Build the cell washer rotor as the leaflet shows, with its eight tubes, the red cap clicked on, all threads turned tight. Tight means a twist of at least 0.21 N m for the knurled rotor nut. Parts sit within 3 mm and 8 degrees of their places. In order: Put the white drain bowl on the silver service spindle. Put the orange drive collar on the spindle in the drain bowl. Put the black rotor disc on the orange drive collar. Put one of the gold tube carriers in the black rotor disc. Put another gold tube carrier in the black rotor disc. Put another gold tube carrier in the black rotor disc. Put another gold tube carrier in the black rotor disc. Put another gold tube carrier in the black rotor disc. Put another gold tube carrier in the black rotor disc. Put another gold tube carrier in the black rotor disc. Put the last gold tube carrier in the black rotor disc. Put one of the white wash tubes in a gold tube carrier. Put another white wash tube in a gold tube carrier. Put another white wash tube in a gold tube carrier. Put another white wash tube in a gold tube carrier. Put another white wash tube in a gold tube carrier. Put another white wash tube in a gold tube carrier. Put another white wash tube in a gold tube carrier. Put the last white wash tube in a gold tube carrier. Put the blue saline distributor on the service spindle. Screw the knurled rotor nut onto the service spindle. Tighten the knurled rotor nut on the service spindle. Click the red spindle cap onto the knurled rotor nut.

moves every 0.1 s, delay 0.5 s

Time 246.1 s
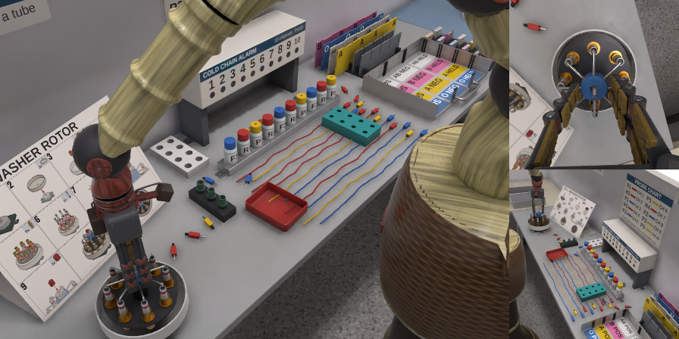C541 R445680386501600500543499410049e520538398

R522472545500504500500
R526480555500506501500
R528487560500507501500
R528491560500508500500
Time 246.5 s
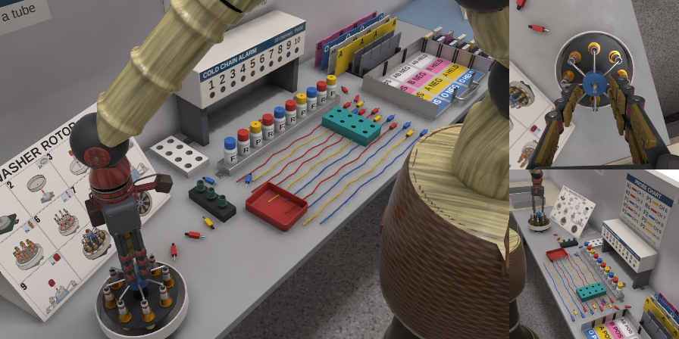C541 R445674387501600500543499410044e522535398

R527493559500509500500
R528495559500509501500
R529496560500510501500
R529497561500511501500
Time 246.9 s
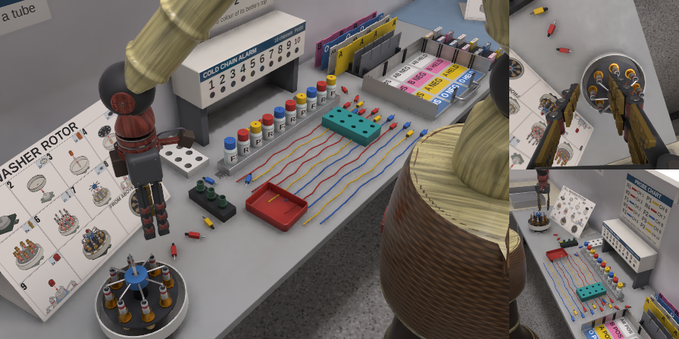C541 R454664406499600499538500408044e531524407

R529499561501511501500
R529500560501511501500
R529501560501512502500
R528501560501513502500
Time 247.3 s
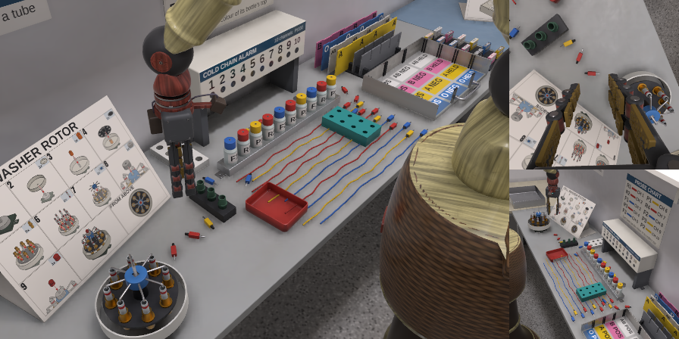C541 R465661430498600498526499404044e539518419

R529503560501513501500
R528503561501513501500
R529505561501513502500
R529505561502513502500
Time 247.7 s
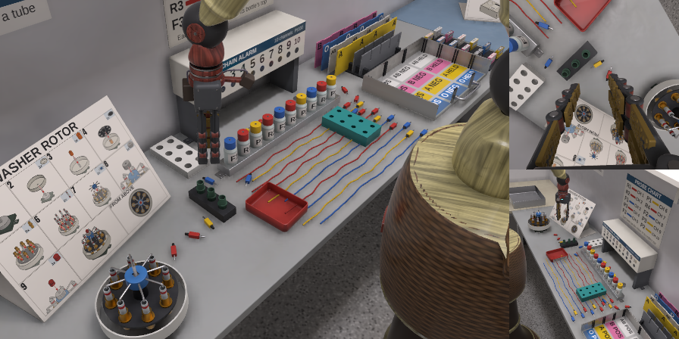C541 R476661455495600498510499401044e546515431

R529506560502513502500
R528507559502514502500
R528508559502514501500
R527508560502513501500
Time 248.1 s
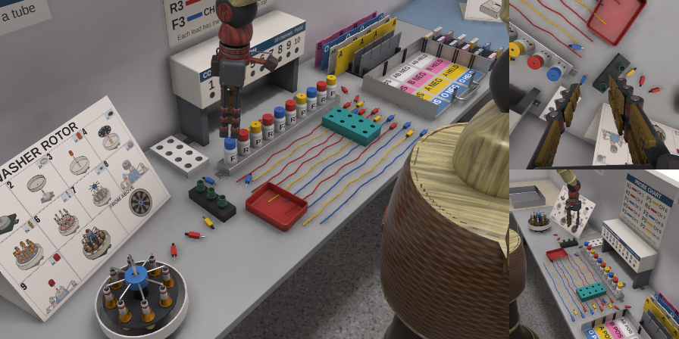C541 R487663480493600499492499400044e552515443

R527510559502512501500
R527511559502512502500
R528512558502512502500
R528513558502512501500
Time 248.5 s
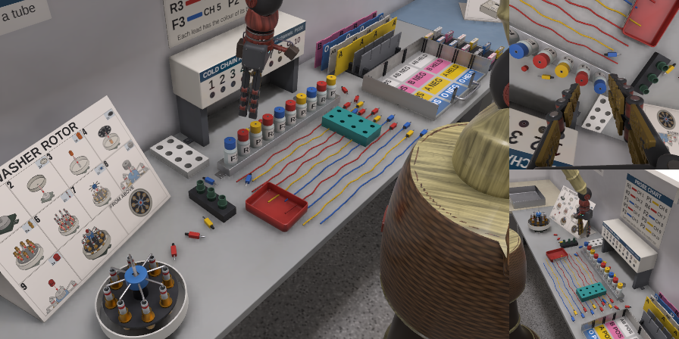C541 R499666504490599502473499404044e557517455

R527515557502511501500
R526516556503511501500
R525517553503510501500
R524518549502509501500
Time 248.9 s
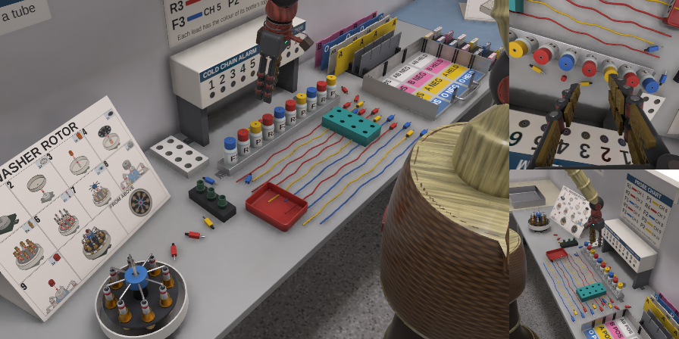C541 R510671529488599505457499410044e562523469

R521519544502507501500
R519519539502506501500
R517521536502505500500
R516523534502505500500
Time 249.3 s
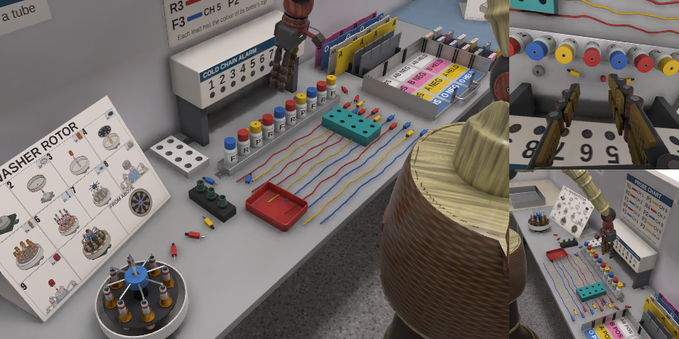C541 R521678553487599508443500418044e566532482

R513526530502504500500
R512528524502503501500
R508528515
R505526509501501500500
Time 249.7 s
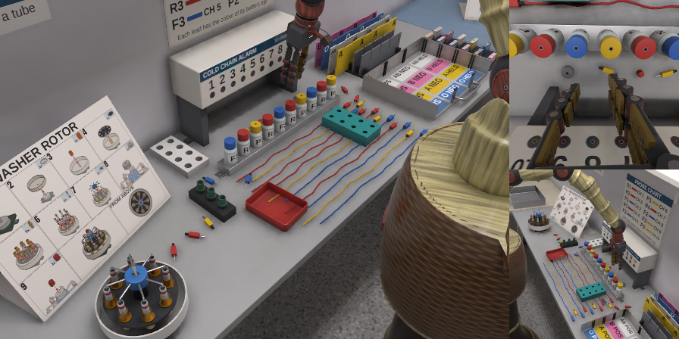C541 R529686571487599510435499424044e570543494

R502520503
R500514500
R500506498
R500501498
